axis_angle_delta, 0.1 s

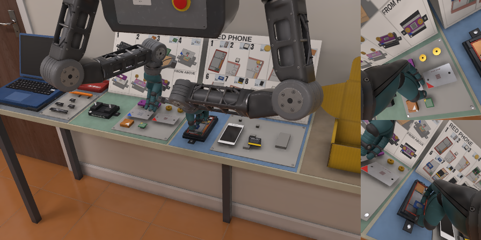R 104 -4 31, 1 -1 -100, 100 -9 1, 7, tips 18 31 107, 18 61 108, 6 45 62, -10 43 56. L 154 193 54, -64 1 -77, -75 -24 62, 15, tips 15 -32 124, 21 -62 126, 4 -62 125, -12 -63 122. Camera -881 -403 743, 77 36 -54, 38 -92 -7

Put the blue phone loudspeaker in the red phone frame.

right position: -0.3 0.6 -0.9; rotation: 0.11 0.13 0.99 3.0; gripper: 0.0; thumb: 0.0 0.6 -0.3; index: 0.1 -0.6 -0.3; middle: 0.0 0.0 0.0; ring: 0.0 0.0 0.0
left position: 0.0 0.0 0.0; rotation: -0.93 0.24 0.27 0.1; thumb: 0.0 0.1 0.0; index: 0.0 0.0 -0.1; middle: 0.0 0.0 0.0; ring: 0.0 0.0 0.0
